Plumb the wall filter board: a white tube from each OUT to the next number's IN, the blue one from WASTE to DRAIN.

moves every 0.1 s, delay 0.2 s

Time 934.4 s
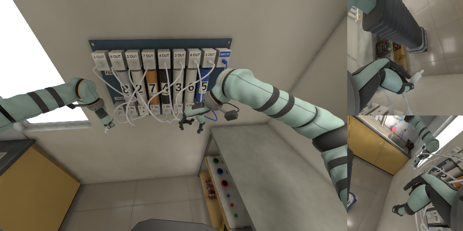C539 R517576322498600492403500526032t512508604i513569605m506537562e604556294 L422600354484588546435456562007t513474605i518450605m503458607e385546285 E504538

Lt501492498i500504499
hold
hold
hold
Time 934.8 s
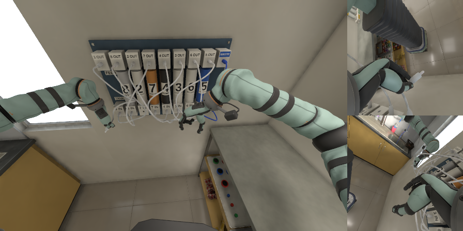C539 R517576322498600492403500526032t512508604i513569605m506537562e604556294 L422600354484588546435456562004t512471604i517453605m503457606e385546285 E504538

Lt501496499i500500499m500499499
Lt500503500i500494500m500491500
Lt500508500i500489500m500486499
Lt500509500i500490500m501487499
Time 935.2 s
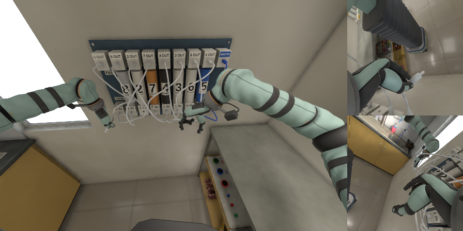C539 R517576322498600492403500526032t512508604i513569605m506537562e604556294 L422600354484588546435456562004t512471604i517453605m503456606e385546285 E504538

Li500494501m501492500
Lt500503500m500497500
hold
L502497498
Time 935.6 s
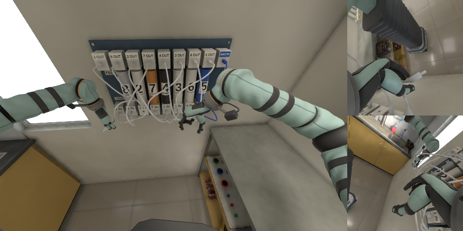C539 R517576322498600492403500526032t512508604i513569605m506537562e604556294 L422600354484588546435456562024t512479604i518442605m504442605e385546285 E504538

L503491495
L503486493501500500500
L503489494t500499500
hold
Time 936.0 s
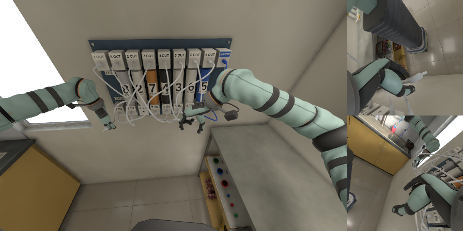C539 R517576322498600492403500526032t512508604i513569605m506537562e604556294 L422599353484588546435456562026t512480604i518442606m503441605e384545284 E504538

hold
hold
hold
hold
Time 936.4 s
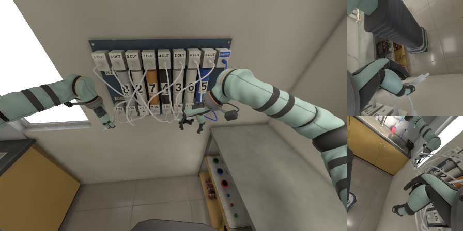C539 R517576323498600492403500526032t512508604i513569605m506537562e604556294 L423596352484587546435455561025t512479604i518442606m503441605e384544284 E504538

hold
L500499499500500499500
hold
L501499500
